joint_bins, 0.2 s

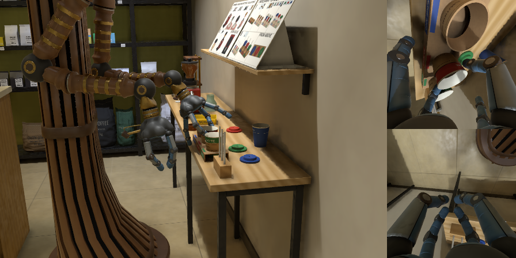R joints 8 -42 13 126 2 -70 -62, 257 -400 69, 20 -19 -96, 71 71 1, 25, tips 0 -22 179, 23 0 179, 0 23 179, -23 0 179. L joints -23 -14 -14 108 -8 -57 -82, 489 -76 95, 52 -30 -80, 50 87 0, 80, tips 0 50 179, 118 0 176, 0 -50 179, -118 0 176. Torso joints 601. Base. Camera 149 -1730 578, 16 95 -27, 99 -17 -2

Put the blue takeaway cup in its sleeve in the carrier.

128 128 128 128 128 128 128 34 128 128 128 128 128 128 128 128 128 128 128 128 128 128 128 128 128 128 128 121 128 128 128 133 128 124 128 128 128 120 128 122 128 128 128 128
